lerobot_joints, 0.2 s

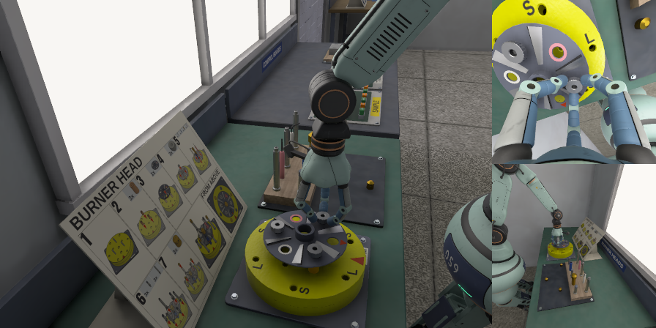R joints 9 10 126 2 36 160, 357 -55 966, 0 0 -100, -99 -17 0, 25, tips 0 -20 147, 18 10 147, -18 10 147. Torso joints 282. Base. Camera 542 529 1448, -5 -86 -51, -99 9 -5
{"j1.pos": 8.6, "j2.pos": 10.1, "j3.pos": 126.2, "j4.pos": 1.9, "j5.pos": 36.1, "j6.pos": 160.4, "grip.pos": 17, "thumb_x.pos": 0.0, "thumb_y.pos": -19.7, "thumb_z.pos": 146.6, "index_x.pos": 17.7, "index_y.pos": 10.0, "index_z.pos": 146.8, "middle_x.pos": -18.2, "middle_y.pos": 10.0, "middle_z.pos": 147.5, "t1.pos": 282.0, "forward.pos": 0.0, "left.pos": 0.0, "turn_left.pos": 0.0}

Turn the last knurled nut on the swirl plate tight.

{"j1.pos": 8.6, "j2.pos": 10.1, "j3.pos": 126.2, "j4.pos": 1.8, "j5.pos": 36.1, "j6.pos": 160.4, "grip.pos": 23, "thumb_x.pos": 0.0, "thumb_y.pos": -25.2, "thumb_z.pos": 146.5, "index_x.pos": 21.7, "index_y.pos": 13.0, "index_z.pos": 146.7, "middle_x.pos": -22.7, "middle_y.pos": 12.5, "middle_z.pos": 147.4, "t1.pos": 282.0, "forward.pos": 0.0, "left.pos": 0.0, "turn_left.pos": 0.0}
